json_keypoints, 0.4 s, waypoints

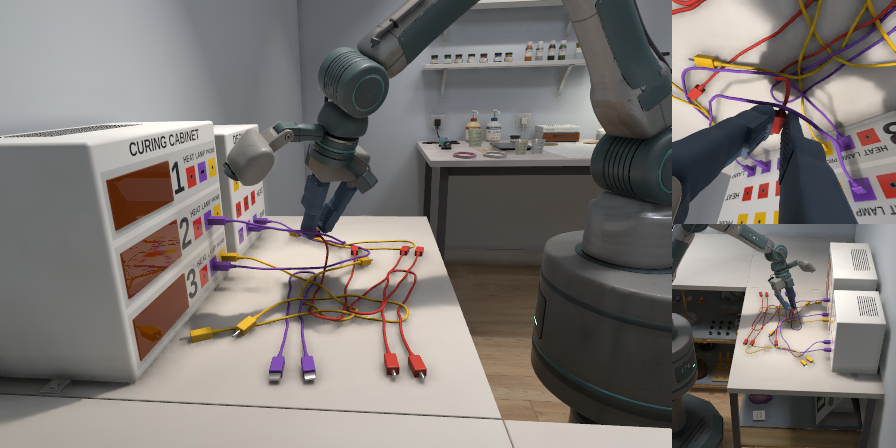R 520 329 99, 38 -10 -92, 46 88 9, 12. Base. Camera 164 904 314, 45 -84 -30, -88 -47 -3
{"arm": {"points": [474.6, 341.6, 209.2, 512.5, 315.0, 97.4, 527.2, 343.3, 100.2]}, "base": [0.0, 0.0, 0.000]}

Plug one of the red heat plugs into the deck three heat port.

{"arm": {"points": [474.3, 386.2, 211.0, 519.8, 384.9, 99.5, 520.0, 404.9, 101.2]}, "base": [0.1, 0.1, 0.000]}
